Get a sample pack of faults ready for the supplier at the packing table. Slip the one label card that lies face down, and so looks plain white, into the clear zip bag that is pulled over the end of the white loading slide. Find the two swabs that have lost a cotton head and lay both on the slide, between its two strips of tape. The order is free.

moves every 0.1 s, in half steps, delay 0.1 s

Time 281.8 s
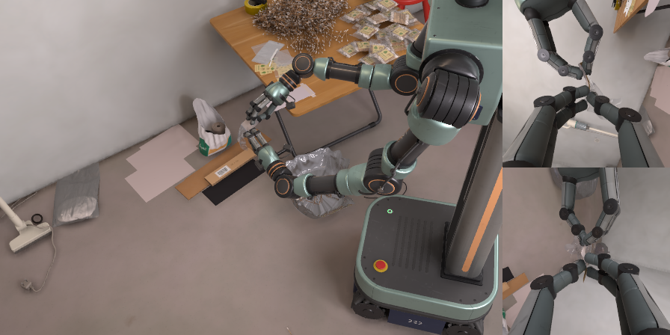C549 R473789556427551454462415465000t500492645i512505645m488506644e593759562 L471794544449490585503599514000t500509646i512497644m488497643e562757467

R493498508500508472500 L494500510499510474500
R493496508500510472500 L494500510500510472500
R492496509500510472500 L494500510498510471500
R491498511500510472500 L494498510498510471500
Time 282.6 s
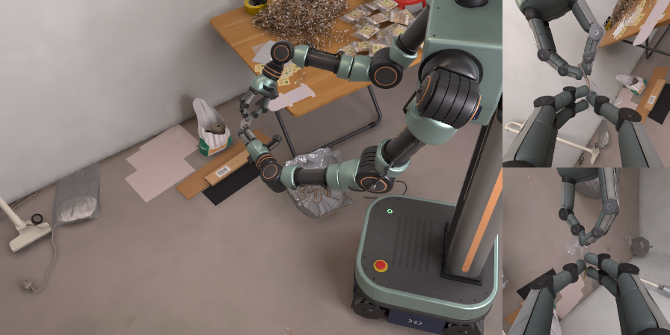C549 R470790561449577462426438474000t500492645i512505645m488506644e578752563 L468796549461509592544589510000t500509646i512497644m488497643e557756468

R492498509499508474500 L494500510499510474500
R492500509500508477500 L495500509500508477500
R493498508500508479500 L496500507499506478500
R493498508499506481500 L496500507499506481500
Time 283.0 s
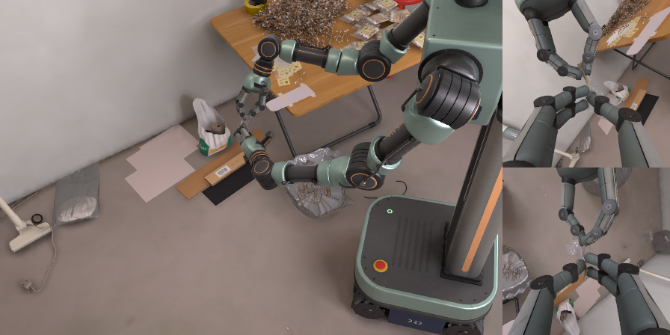C549 R468790563462585465414453479000t500492645i512505645m488506644e569747565 L466797551469516594561579506000t500509646i512497644m488497643e552753468

R494500506501504482500 L498500508498506483500
R496500507501504487500 L497498505499504486500
R498498503500504488500 L498498503500504488500
R501498503500504493500 L501498503501504491500
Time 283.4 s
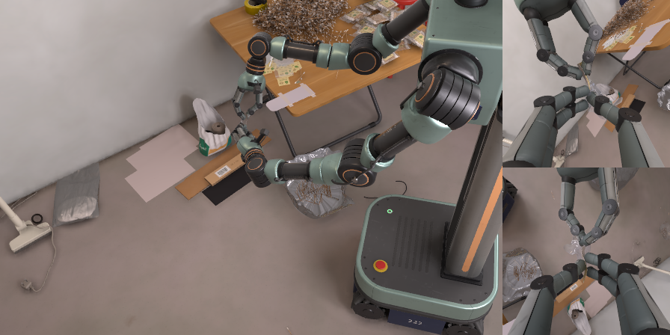C549 R467791564471590466409464482000t500492645i512505645m488506644e562741567 L465797552475520595570571504000t500509646i512497644m488497643e547750469

R499496502500502496500 L501498503
hold
hold
L503496499500500500500
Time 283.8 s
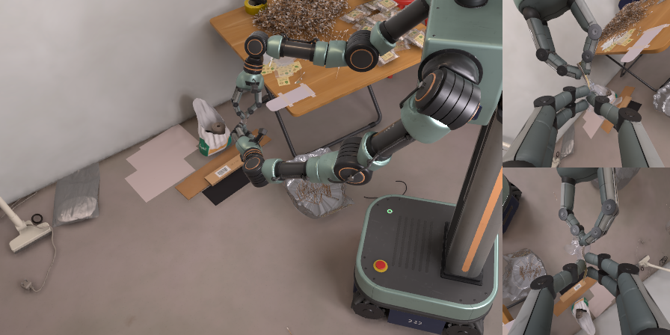C549 R467791565474591467407467483000t500492645i512505645m488506644e560739568 L465797553477520595572569503000t500509646i512497644m488497643e544749470

hold
hold
Rt500493501i500509502m500509502
hold
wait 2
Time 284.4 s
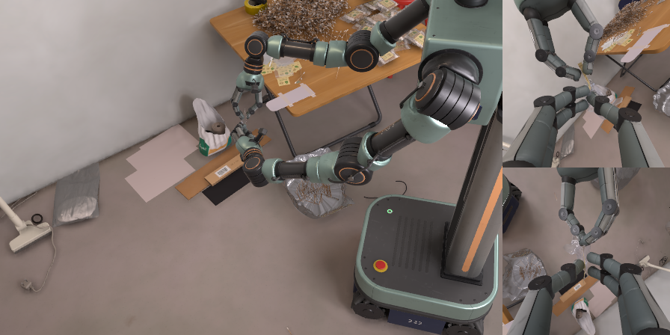C549 R467791565474591467407467483007t500487645i512511646m488511646e560739568 L465797553477520595572569503000t500509646i512497644m488497643e544749470

Rt500499500
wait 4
Rt500493500i500504500m500504500
hold
hold
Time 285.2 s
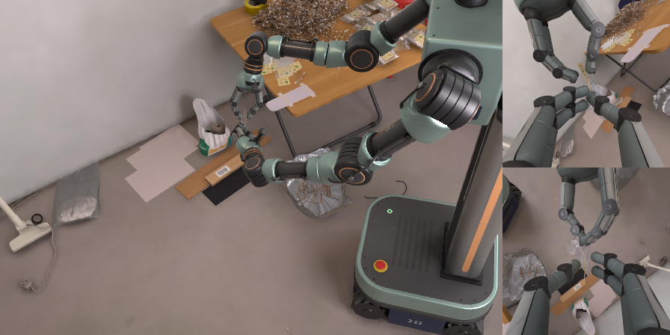C549 R467791565474591467407467483017t500481646i512516647m488516646e560739568 L465797553477520595572569503000t500509646i512497644m488497643e544749470

hold
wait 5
R501502498
R499504497
R499506497500502500500
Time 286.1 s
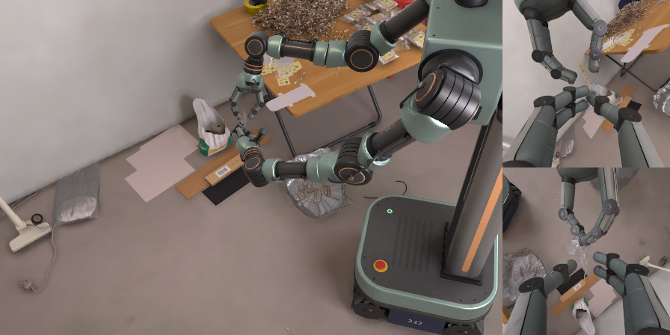C549 R466791564474591467407467483023t500478646i512518647m488518646e560739568 L465797553477520595572569503000t500509646i512497644m488497643e544749470

R498508499
R499512497
R498512496500502500500
R498514496
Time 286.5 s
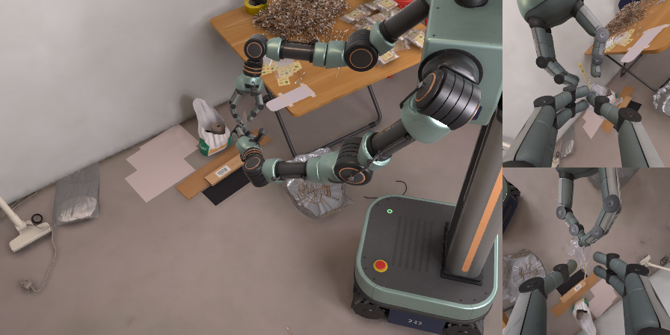C549 R466793564474591467407467484023t500478646i512518647m488518646e560738568 L465797553477520595572569503000t500509646i512497644m488497643e544749470

R498512496501502498500
R497508498
R499504497
R501502498
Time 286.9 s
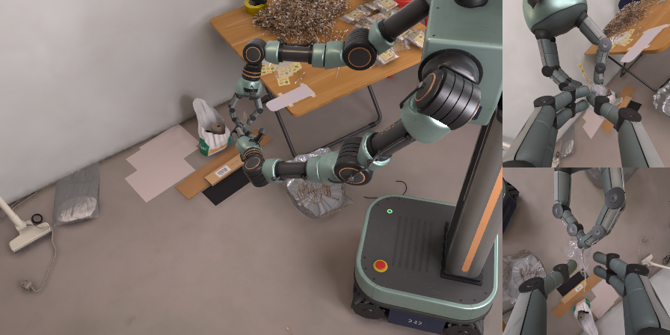C549 R465796563474591468406468485023t500478646i512518647m488518646e558737568 L465797553477520595572569503000t500509646i512497644m488497643e544749470

hold
hold
Rt500509500i500493500m500493500
Rt500510500
hold
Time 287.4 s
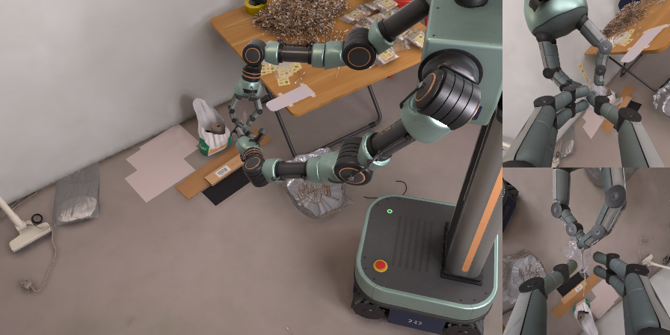C549 R465797563474591468407468485021t500479646i512517647m488517646e558737568 L465797553477520595572569503000t500509646i512497644m488497643e544749470

hold
hold
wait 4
Rt500505499i500493497m500493498
hold
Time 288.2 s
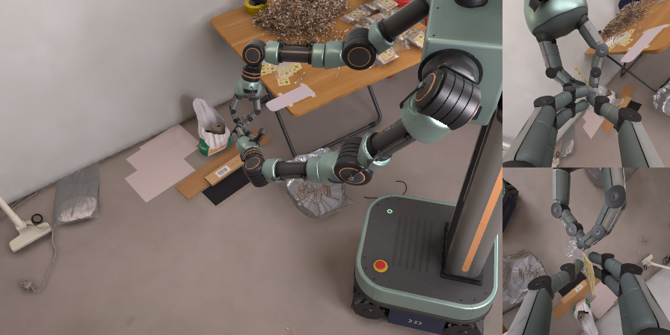C549 R465797563474591468407468485006t500488646i512511647m488511646e558737568 L465797553477520595572569503000t500509646i512497644m488497643e544749470

Ri500494498
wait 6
Rt500506497 L501498498
hold
hold
